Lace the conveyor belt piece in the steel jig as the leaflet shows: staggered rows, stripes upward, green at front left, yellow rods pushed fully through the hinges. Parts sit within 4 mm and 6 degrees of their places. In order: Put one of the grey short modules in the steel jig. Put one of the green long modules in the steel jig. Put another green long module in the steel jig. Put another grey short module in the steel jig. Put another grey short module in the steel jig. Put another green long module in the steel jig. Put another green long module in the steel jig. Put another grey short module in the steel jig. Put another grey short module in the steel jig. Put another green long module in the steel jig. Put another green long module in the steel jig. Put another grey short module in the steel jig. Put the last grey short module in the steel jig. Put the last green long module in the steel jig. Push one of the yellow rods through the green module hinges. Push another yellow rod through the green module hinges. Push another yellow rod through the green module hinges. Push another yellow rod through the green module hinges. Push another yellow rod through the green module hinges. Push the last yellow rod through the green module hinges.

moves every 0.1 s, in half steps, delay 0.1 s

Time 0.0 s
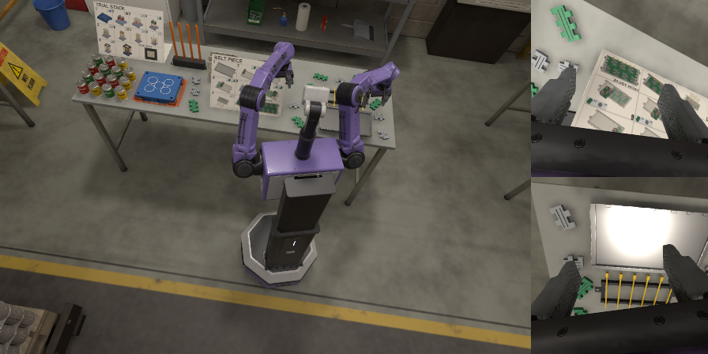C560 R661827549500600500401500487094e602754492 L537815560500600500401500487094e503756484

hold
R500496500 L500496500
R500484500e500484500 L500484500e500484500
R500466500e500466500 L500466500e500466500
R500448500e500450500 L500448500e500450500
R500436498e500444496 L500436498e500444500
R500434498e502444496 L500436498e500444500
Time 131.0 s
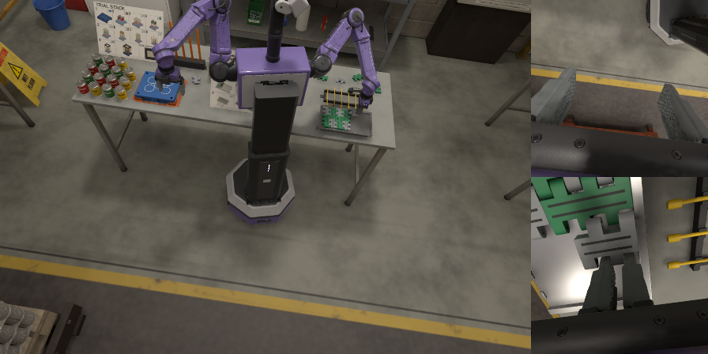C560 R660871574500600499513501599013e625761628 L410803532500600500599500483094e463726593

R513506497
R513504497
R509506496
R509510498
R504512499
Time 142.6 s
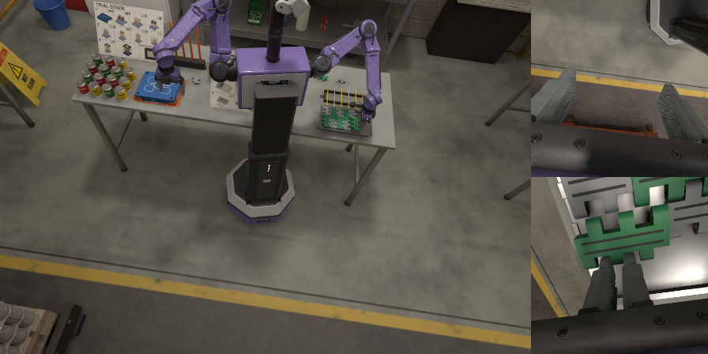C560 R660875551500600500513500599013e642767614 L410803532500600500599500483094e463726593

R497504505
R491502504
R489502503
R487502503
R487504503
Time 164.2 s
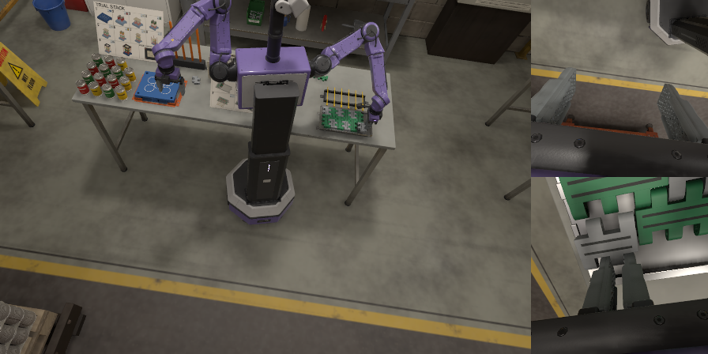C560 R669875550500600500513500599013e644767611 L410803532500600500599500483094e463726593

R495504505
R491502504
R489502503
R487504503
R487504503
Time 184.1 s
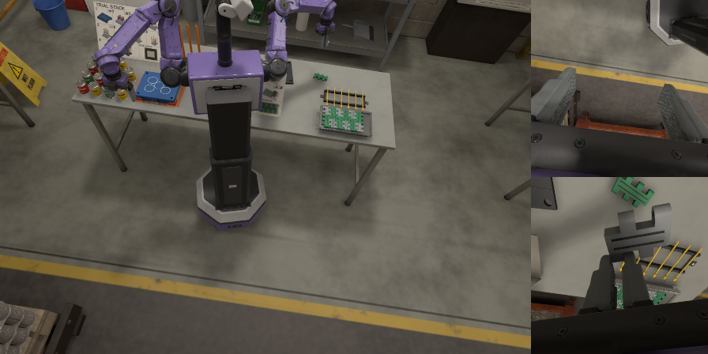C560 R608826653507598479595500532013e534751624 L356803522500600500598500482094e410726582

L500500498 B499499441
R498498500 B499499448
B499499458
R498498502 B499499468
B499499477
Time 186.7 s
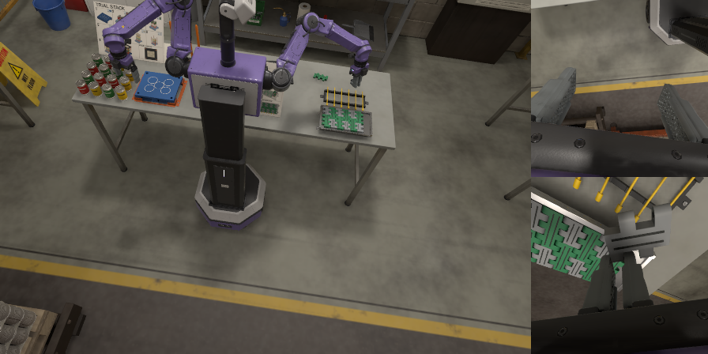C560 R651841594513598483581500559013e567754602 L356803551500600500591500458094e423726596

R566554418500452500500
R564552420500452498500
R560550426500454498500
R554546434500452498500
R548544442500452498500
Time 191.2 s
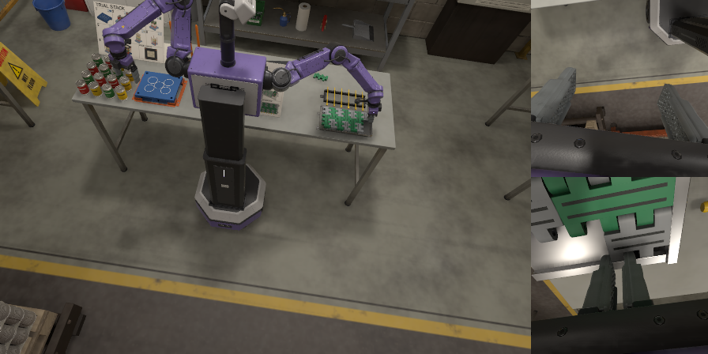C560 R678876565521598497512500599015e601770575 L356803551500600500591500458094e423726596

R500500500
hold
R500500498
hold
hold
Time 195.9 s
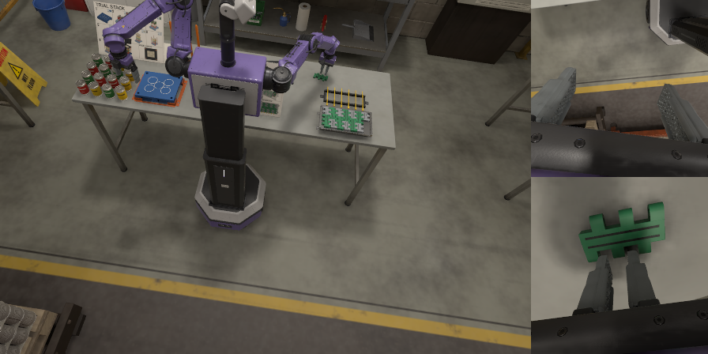C560 R619884665500600500407500537020e572788610 L356803551500600500591500458094e423726596

hold
hold
hold
hold
R500500500500500500480
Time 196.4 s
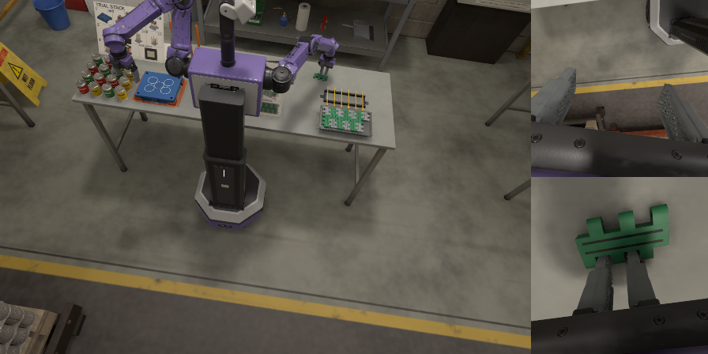C560 R619886665500600500407500537020e572790610 L356803551500600500591500458094e423726596

hold
hold
R500500500
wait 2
R500474500
R500448500500502500500
R502410498500512498500
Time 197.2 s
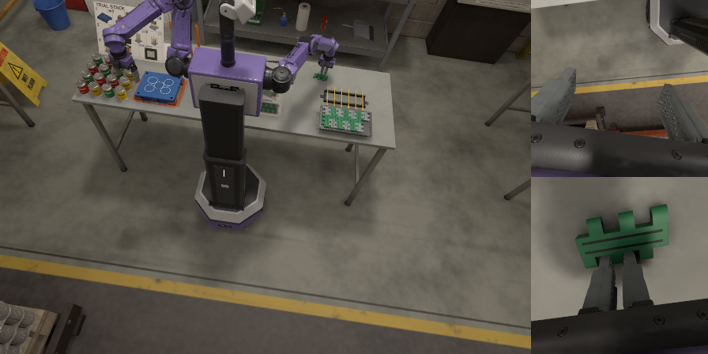C560 R619886665500600500407500537013e572789610 L356803551500600500591500458094e423726596

R504392486500524500500
R518398458500532500500
R534420424498538500500
R550452396498540500500e508422468
R558472380498540500500e514438468
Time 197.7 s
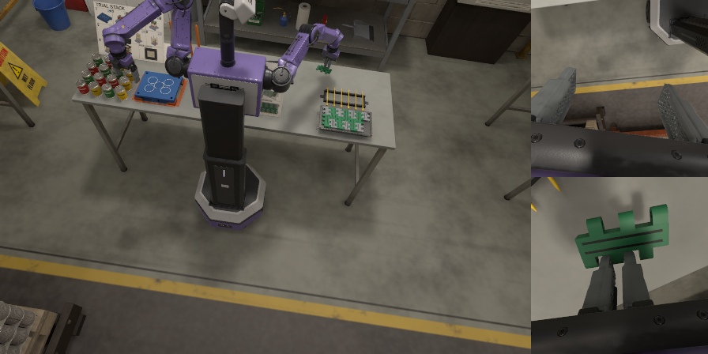C560 R623866658501600501416500554013e571767606 L356803551500600500591500458094e423726596

R562488372498538502500
R560494370500536500500
R558498372500536500500
R558498372500536500500
R560498372498534500500
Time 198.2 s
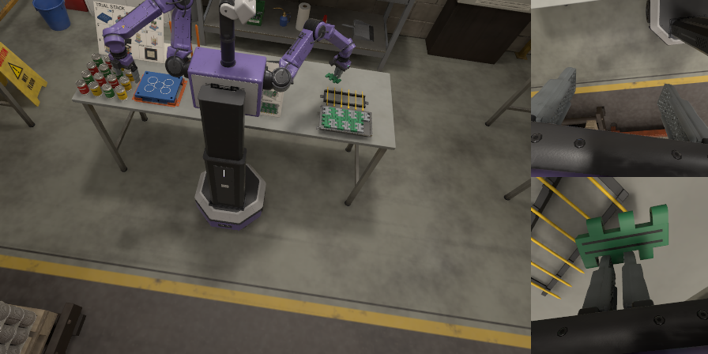C560 R635863634501600501432500573013e576759599 L356803551500600500591500458094e423726596

R560498372498534500500
R560498372498534500500
R560498374500534500500e538496456
R560498374500534500500
R560498372500534500500
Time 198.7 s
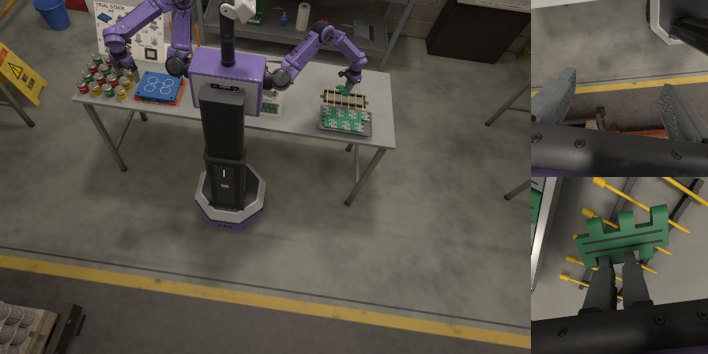C560 R649863605500600500455500589013e586755588 L356803551500600500591500458094e423726596

R558498374498536500500
R560498372498536500500
R560498374498534500500
R560498372500534500500
R558500374500536500500
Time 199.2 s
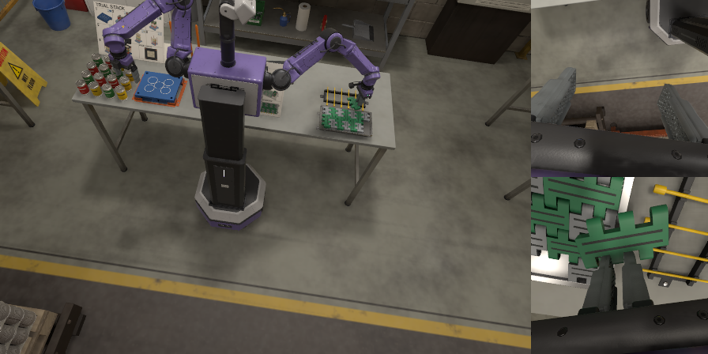C560 R660862581500600500477500597013e593757578 L356803551500600500591500458094e423726596

R558504374500538498500
R554514382500538498500
R548526396500534498500
R536538426498528500500
R522542456498520500500
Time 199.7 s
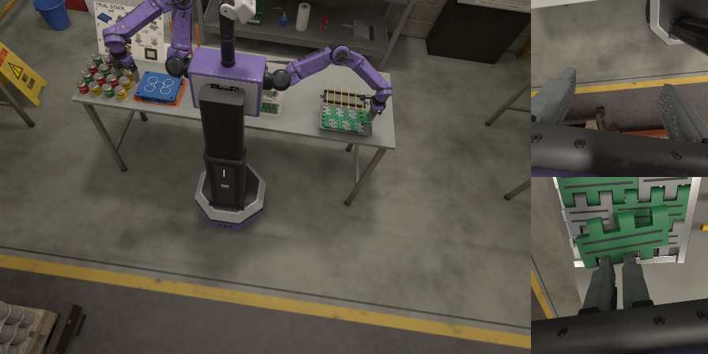C560 R672864555500600500504500600013e602764566 L356803551500600500591500458094e423726596

R510532482
R502516494500506498500
hold
hold
hold
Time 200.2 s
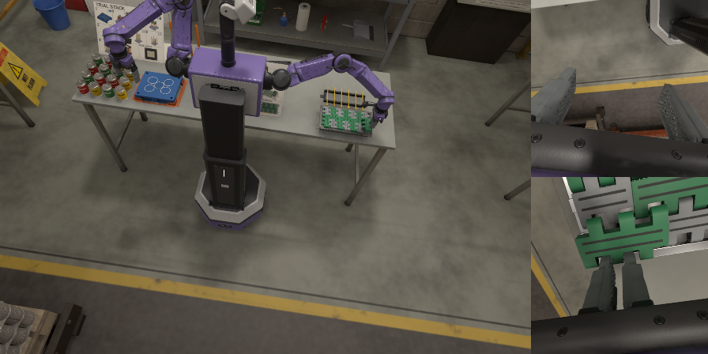C560 R675870549500600500513500599013e605770562 L356803551500600500591500458094e423726596

hold
R504502502
R506504502
R510504500
R512506498
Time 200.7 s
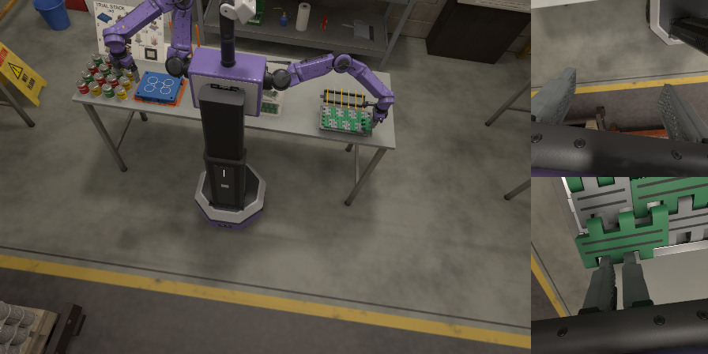C560 R676871550500600500513500599013e605771562 L356803551500600500591500458094e423726596

R514506498
R512508498
R512508498
R508510498
R506510500
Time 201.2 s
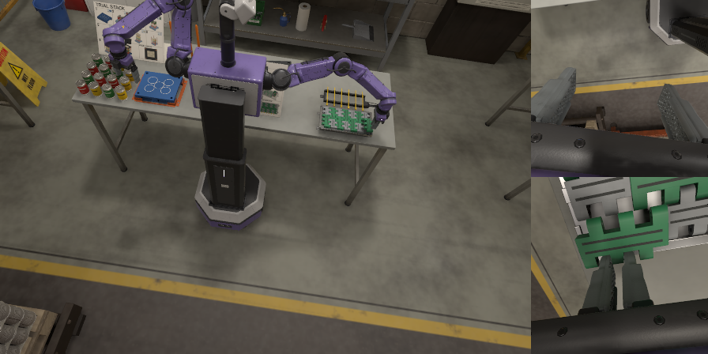C560 R678872549500600500513500599013e607775560 L356803551500600500591500458094e423726596

R502512500
R500512500
R498508504
R498502506
R492500506
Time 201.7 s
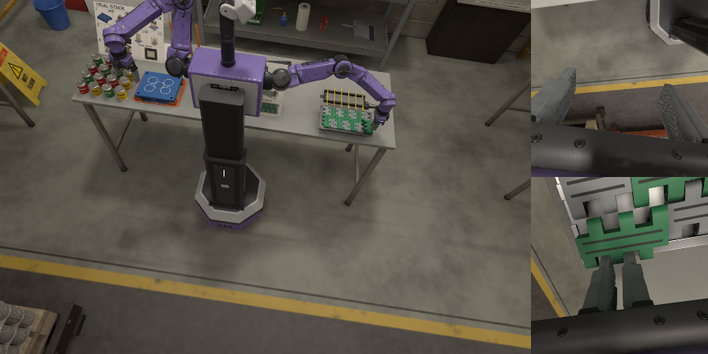C560 R679874549500600500513500599013e607777559 L356803551500600500591500458094e423726596

R488498504
R486500504
R486502504
R488506504
R490508504
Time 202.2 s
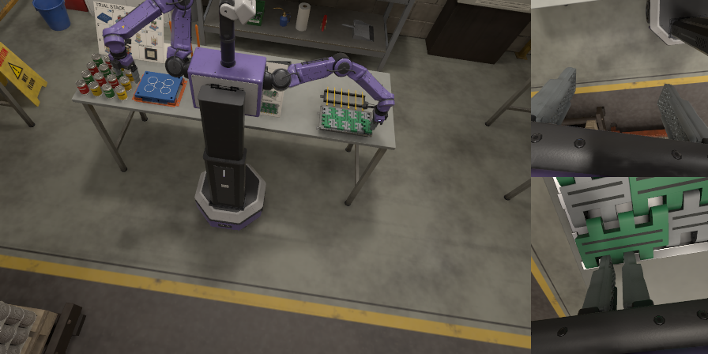C560 R676875550500600500513500599013e606774561 L356803551500600500591500458094e423726596

R496510502
R498510502
hold
hold
hold
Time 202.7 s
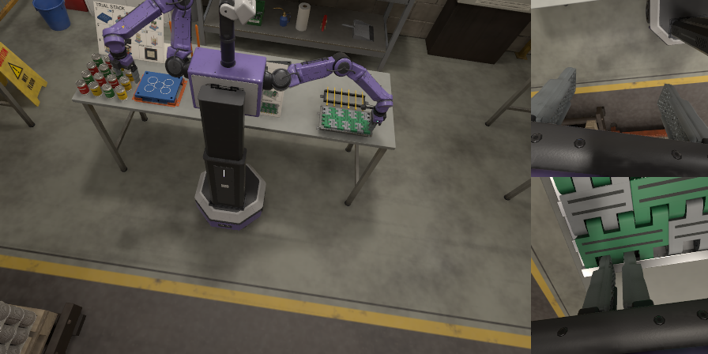C560 R675876550500600500513500599013e606775561 L356803551500600500591500458094e423726596

R500500502500500500510
R500500502500500500507
hold
hold
hold
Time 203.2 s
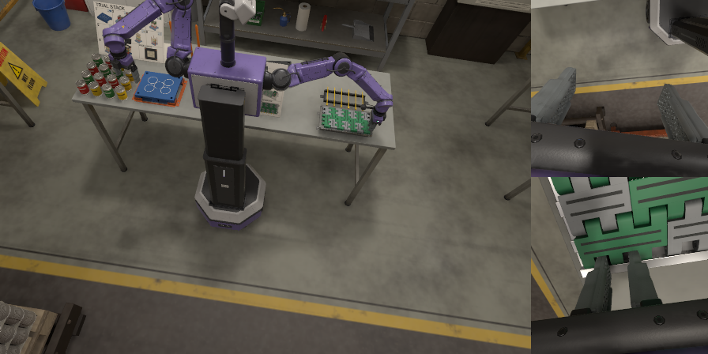C560 R675876550500600500513500599023e606775561 L356803551500600500591500458094e423726596

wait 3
R500500500
hold
hold
R500476500
R498454502500504500500
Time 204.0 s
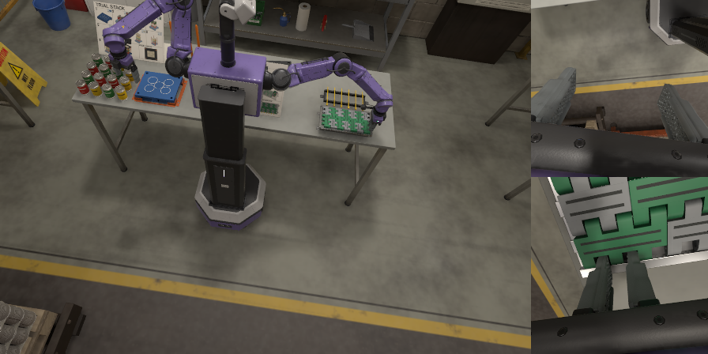C560 R676876550500600500513500599020e606775561 L356803551500600500591500458094e423726596

R486434512500514500500e478450532
R470434522500528500500
R460450532500538500500
R456470538500546500500
R450488540500548500500
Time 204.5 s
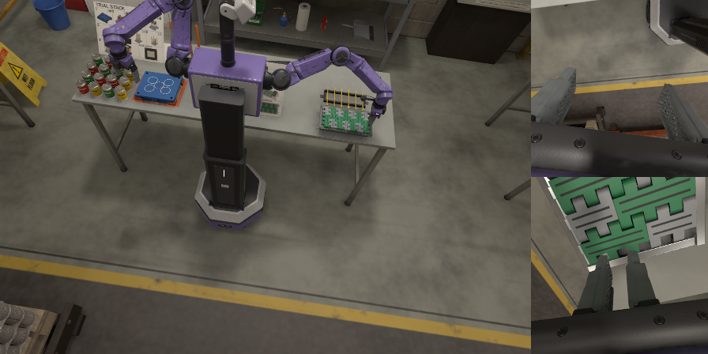C560 R671865554501600500529500596020e602765567 L356803551500600500591500458094e423726596

R446496544500548500500
R438498550502548502500
R432498556502548502500
R428498558500548502500
R426498560500546500500
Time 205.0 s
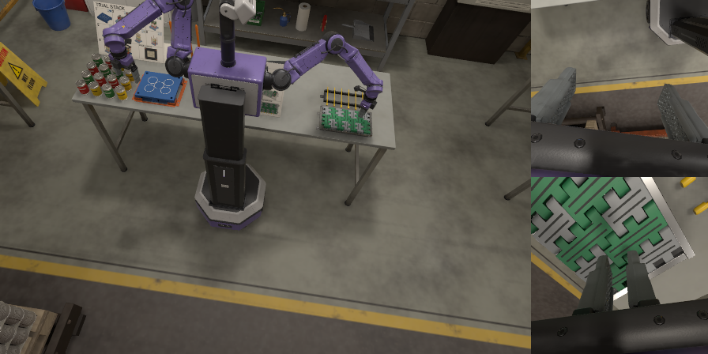C560 R659864564500600500560499580020e595758577 L356803551500600500591500458094e423726596

R426500560500546500500
R428500560500548500500
R428500558500548502500e446484552
R428500558500548502500
R428500560500546502500
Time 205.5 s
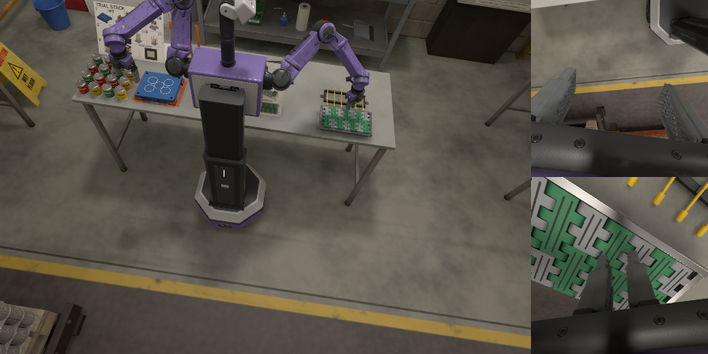C560 R643864577501600500584500554020e583752588 L356803551500600500591500458094e423726596

R428500560500546500500
R430502558500546500500
R434504554502548500500
R442506548502548502500
R446510542500548502500
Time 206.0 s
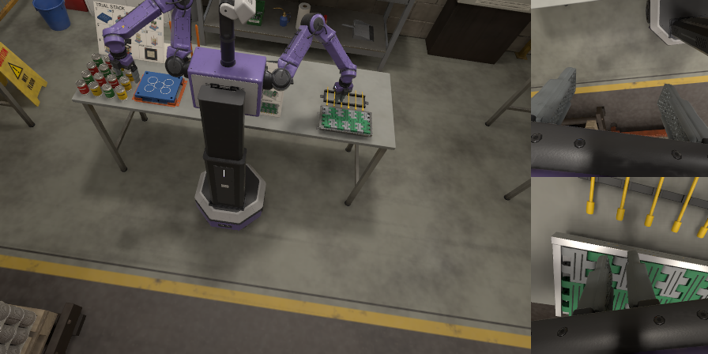C560 R628864589501600500598499522020e571749596 L356803551500600500591500458094e423726596

R452522540500546502500
R454534536500542500500e470520530
R468540528500534500500
R482536514500526500500
R494524506
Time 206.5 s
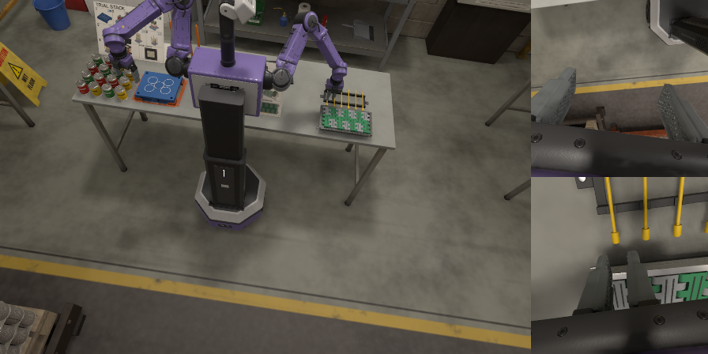C560 R619870597500600500600500491020e564752602 L356803551500600500591500458094e423726596

hold
R500504500
hold
hold
R498518496
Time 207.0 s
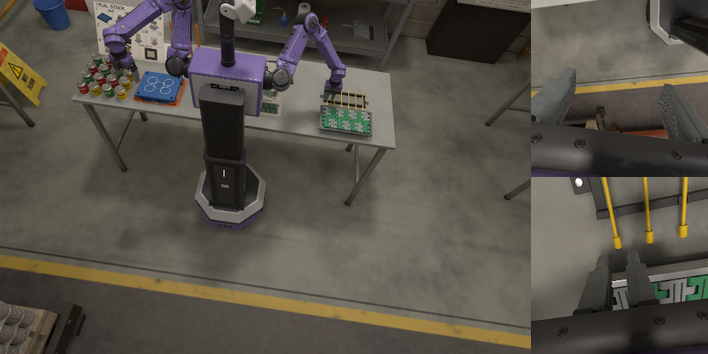C560 R619872597500600500599500487020e564754603 L356803551500600500591500458094e423726596

R498536492
R498550490
R498550490
R498544494
R498538496
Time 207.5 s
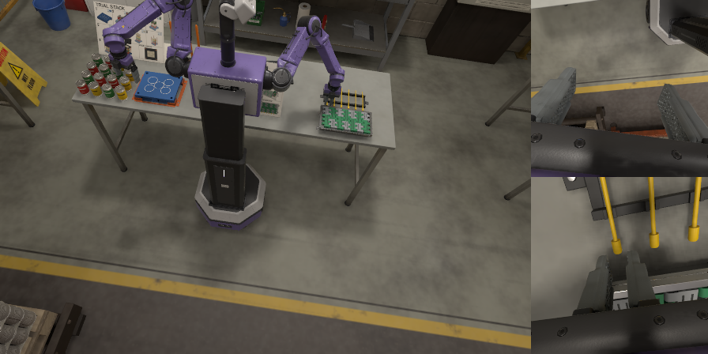C560 R619880595500600500599500487020e568757603 L356803551500600500591500458094e423726596

R498534498
R500530500
R500520500
R500510500
hold
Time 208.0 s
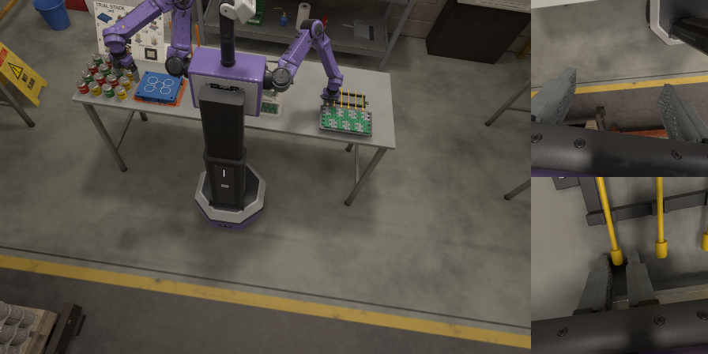C560 R618886595500600500599500487020e572761603 L356803551500600500591500458094e423726596

hold
hold
R500500500500500500480
hold
hold
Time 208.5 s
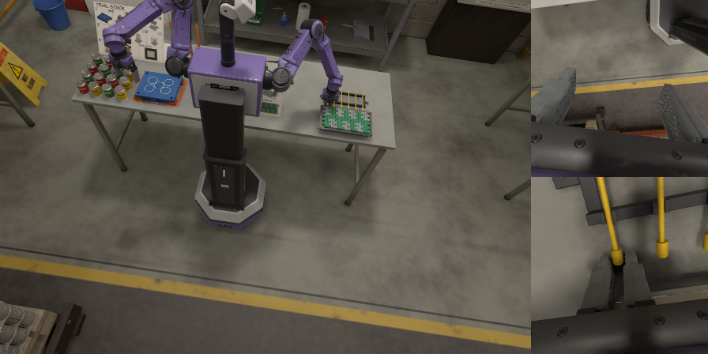C560 R618887595500600500599500487010e573762603 L356803551500600500591500458094e423726596

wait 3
R502498508
R502494516
R502488520
R502480518
R502458514e474480504
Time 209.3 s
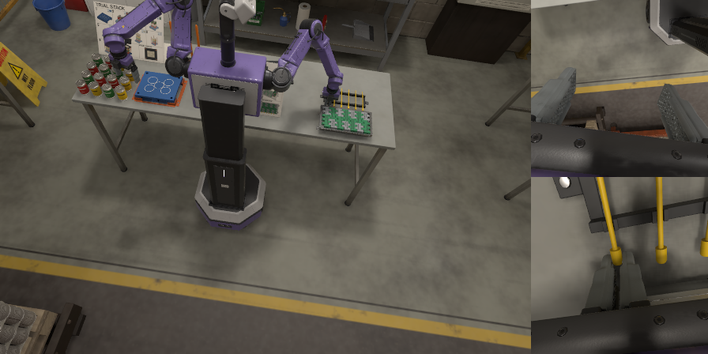C560 R619886597500600500599500487010e571762604 L356803551500600500591500458094e423726596

R502436504e464464500
R498418480
R494416452
R490434416
R488460390
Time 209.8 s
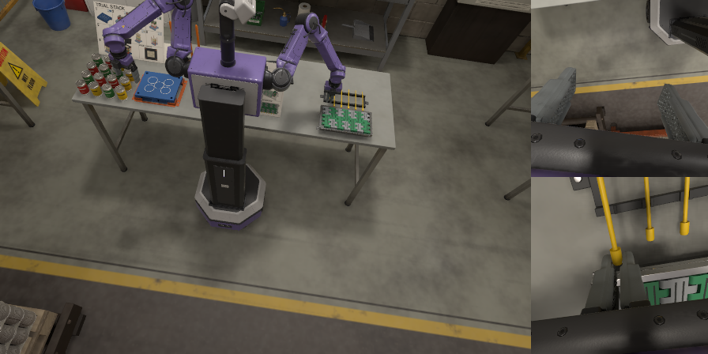C560 R618870592501600500599499487010e565751601 L356803551500600500591500458094e423726596

R488482372e532466454
R488494366e542476452
R488500364e548482448
R486500366e552486442
R484500366e552488440
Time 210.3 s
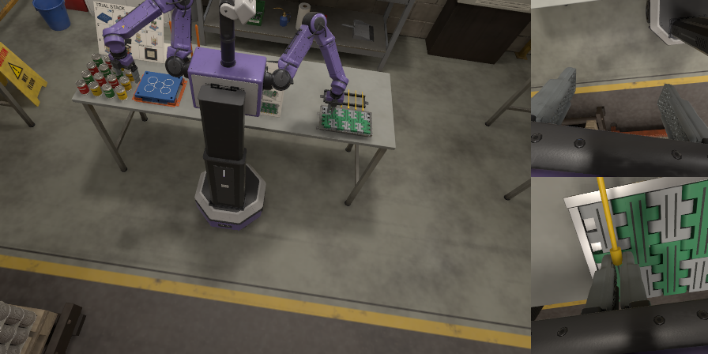C560 R616868565500600500599500487010e574744590 L356803551500600500591500458094e423726596

R484500366e554492438
R486500366e554498436
R486502366e554504434
R486500366e550510436
R486500364
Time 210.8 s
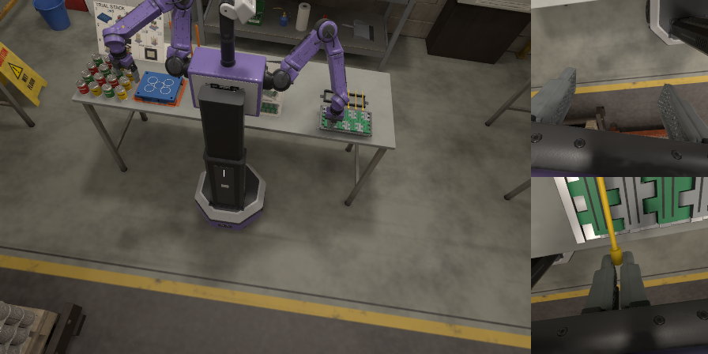C560 R613868539500600501599500487010e583743578 L356803551500600500591500458094e423726596

R486502366
R486506366
R486516370
R488526380
R492544416
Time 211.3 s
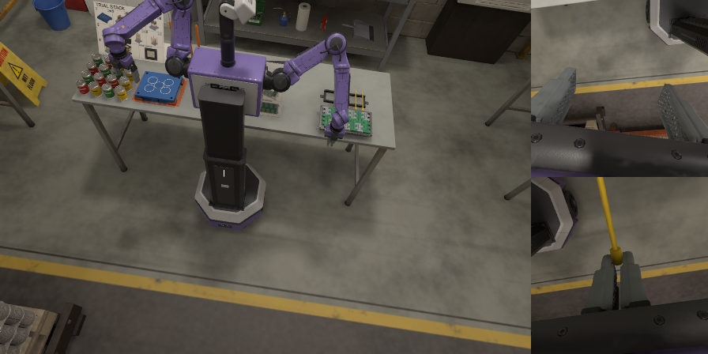C560 R610869511500600501599500487010e594748563 L356803551500600500591500458094e423726596

R496554456e538554464
R500552490e526544488
R502538506e518534502
R500522510e508518504
R500508506
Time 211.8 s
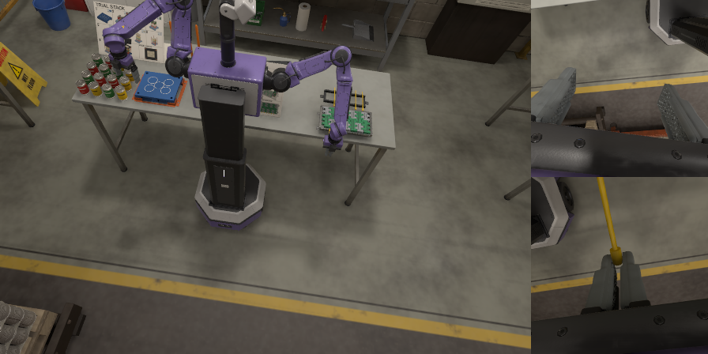C560 R610879504500600500599500487010e601758555 L356803551500600500591500458094e423726596

hold
hold
hold
R500500500
R500500502
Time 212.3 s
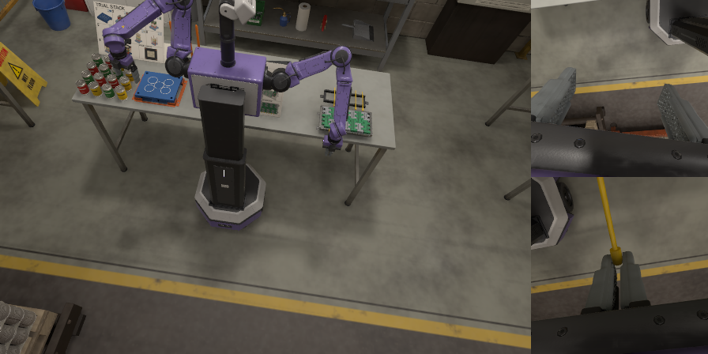C560 R610879504500600500599500487010e602759556 L356803551500600500591500458094e423726596

R502500506
R502500510
R502500512
R502500512
R502500512
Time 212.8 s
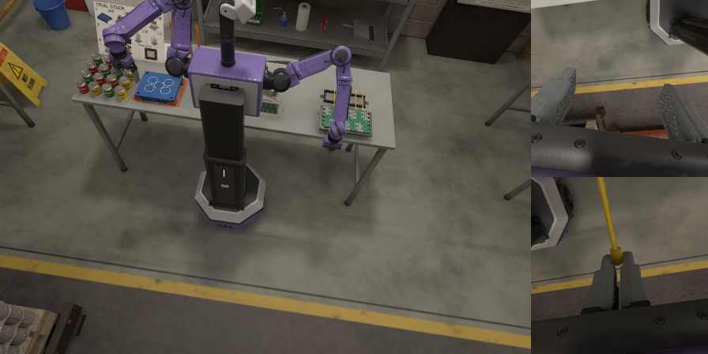C560 R610880506500600500599500487010e601758556 L356803551500600500591500458094e423726596

R502500512
R502500512
R502500510
R500500510
R500500510
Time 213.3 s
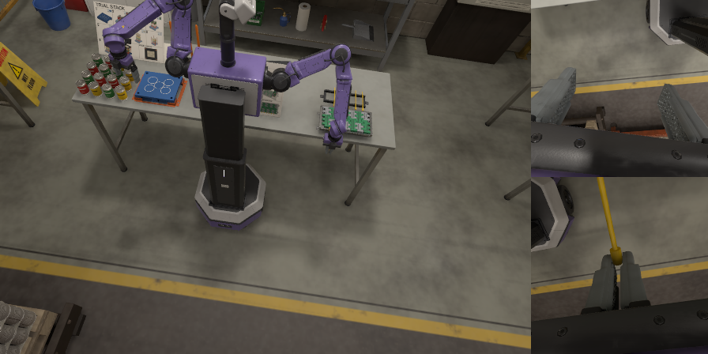C560 R611880508500600500599500487010e601757557 L356803551500600500591500458094e423726596

hold
hold
hold
hold
R504498520
R506498542
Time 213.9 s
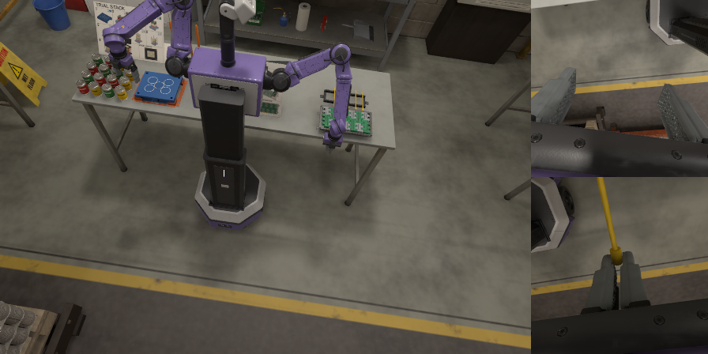C560 R610880509500600500599500487010e601757558 L356803551500600500591500458094e423726596

R508500560
R508500566
R508500568
R508500570
R508500570
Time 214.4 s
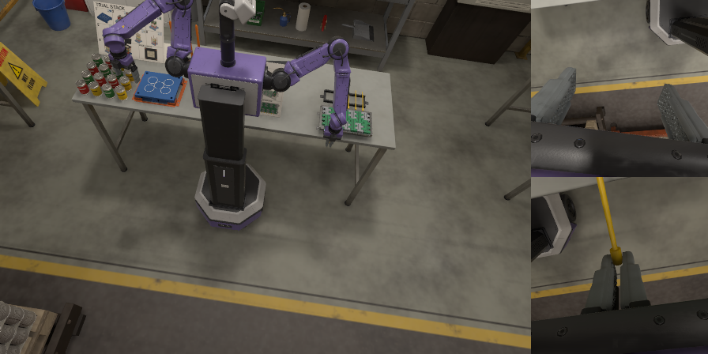C560 R612879521500600500599500487010e598753563 L356803551500600500591500458094e423726596

R510500570
R510500568
R508500568
R508500560
R506500552
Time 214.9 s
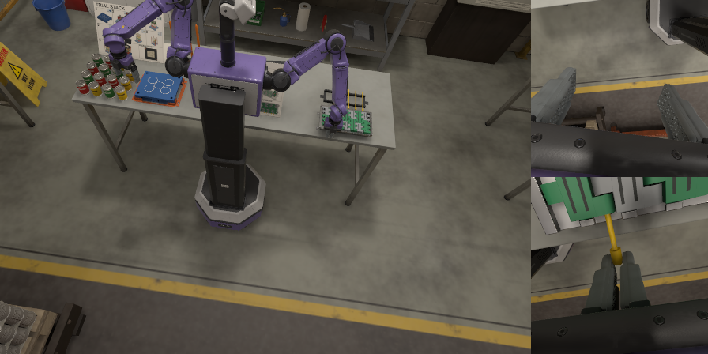C560 R614880536500600500599500487010e594751569 L356803551500600500591500458094e423726596

R506500538
R504498528
hold
hold
R500500502
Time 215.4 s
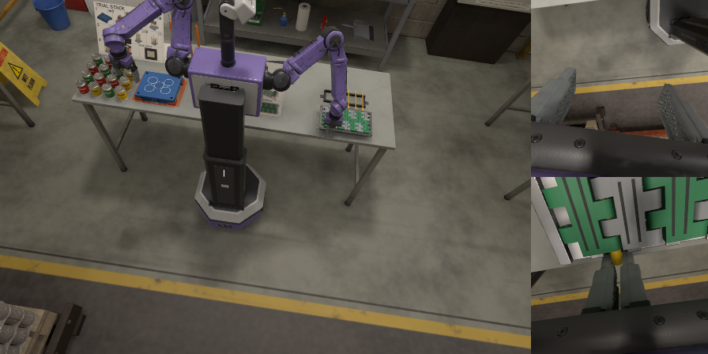C560 R615879543500600500599500487010e591750573 L356803551500600500591500458094e423726596

hold
hold
R500500500500500500510
hold
hold
hold
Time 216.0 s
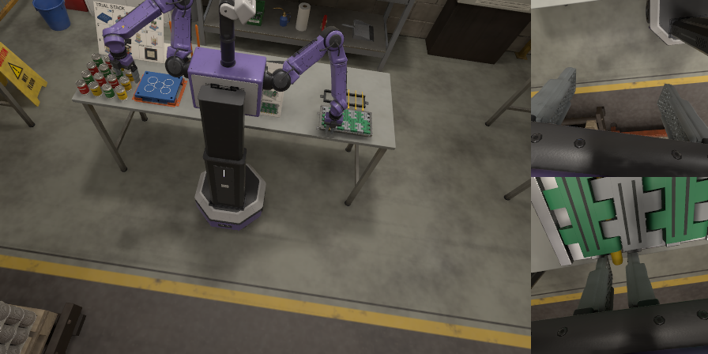C560 R615879543500600500599500487020e591750573 L356803551500600500591500458094e423726596

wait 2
R500478500
R500454502
R502428512e446464544
R506416528e432464554
R516430560e430476562
R524454590e438490560
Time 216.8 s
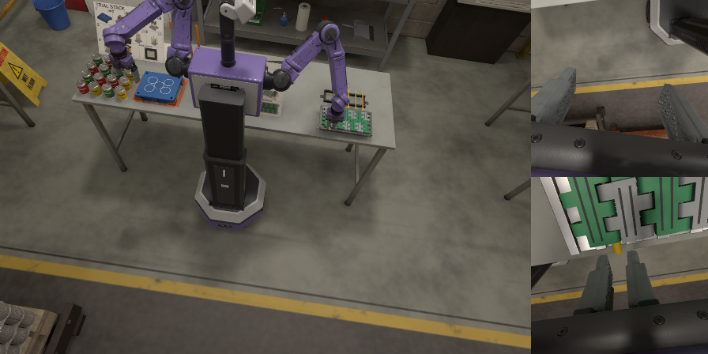C560 R616870545500600500599500487020e584745579 L356803551500600500591500458094e423726596

R530480612500500502500e450506558
R534494620e460516556
R534500622e466522552
R534500624e470524548
R532500624e474528544
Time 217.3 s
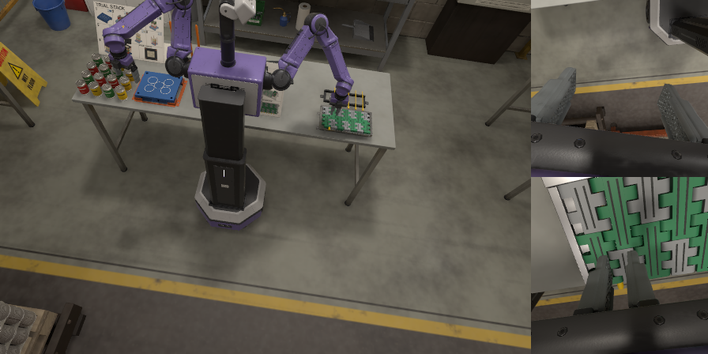C560 R622864566500600499599500487020e573745591 L356803551500600500591500458094e423726596

R532504622e480532540
R530518612e492538536
R528532598e502542530
R520542566e512540520
R510544534e516534512
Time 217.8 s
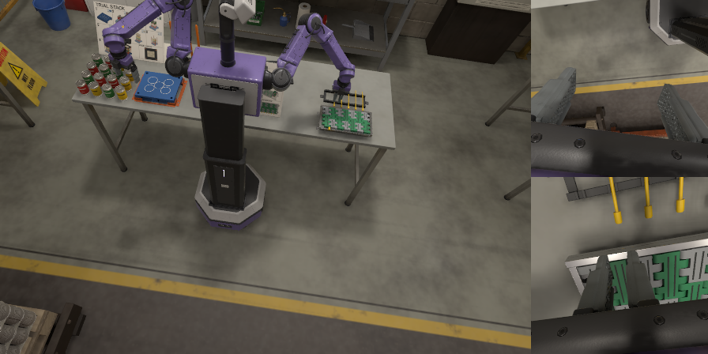C560 R628866591499600499599500487020e569753600 L356803551500600500591500458094e423726596

R504532512
R500516502
hold
hold
hold
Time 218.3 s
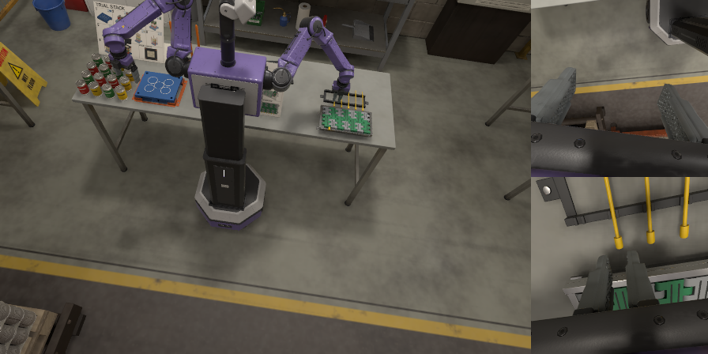C560 R629872596500600500599500487020e571757602 L356803551500600500591500458094e423726596

hold
R500518494
R500536490
R498550488
R500550490
R498546494500502500500
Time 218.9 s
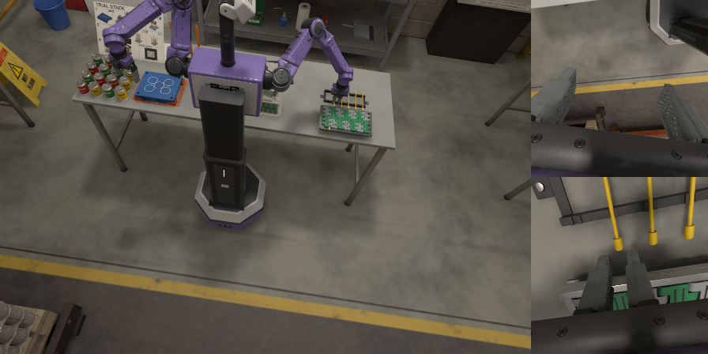C560 R629877595500600500599500487020e574760602 L356803551500600500591500458094e423726596

R500538496
R498534498
R500530498
R500520500
hold
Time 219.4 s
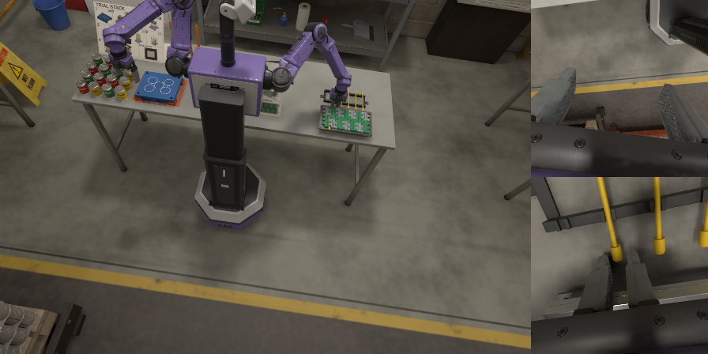C560 R629885593500600500599500486020e577765601 L356803551500600500591500458094e423726596

hold
R500500500
R500500500502500498480
hold
R500500500500500500500
